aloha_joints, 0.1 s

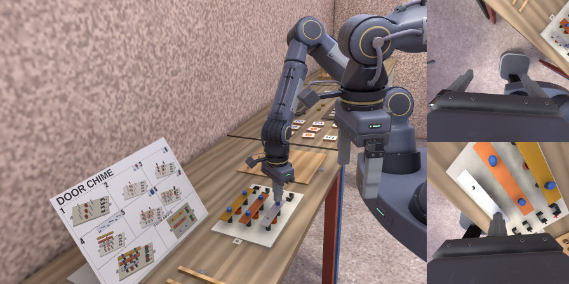R joints -6 47 10 109 -46 39 28, 422 -100 66, 0 0 -100, 43 -90 0, 0. L joints -11 -4 -10 102 -21 82 3, 348 303 358, 0 0 -100, 0 -100 0, 110. Torso joints 584. Base. Camera 561 829 651, 5 -92 -38, -100 -1 -9
[-0.184, -0.061, -0.177, 1.775, -0.364, 1.440, 0.058, 1.00, -0.104, 0.819, 0.173, 1.909, -0.806, 0.674, 0.491, 0.00, 0.584, 0.000, 0.000, 0.000]

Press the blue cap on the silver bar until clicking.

[-0.185, -0.063, -0.175, 1.771, -0.364, 1.446, 0.059, 1.00, -0.098, 0.789, 0.187, 1.917, -0.785, 0.696, 0.473, 0.00, 0.583, 0.000, 0.000, 0.000]
